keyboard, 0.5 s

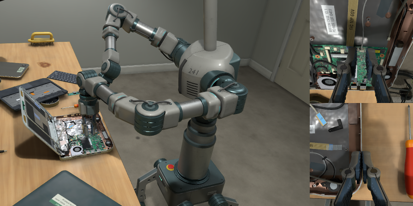R -224 748 1130, -45 86 -25, -41 4 91, 2. L -179 749 984, 7 98 -16, 92 0 39, 14. Base. Camera 778, 6 51 86, 99 -11 0

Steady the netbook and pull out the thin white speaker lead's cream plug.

R> x2 L> x14
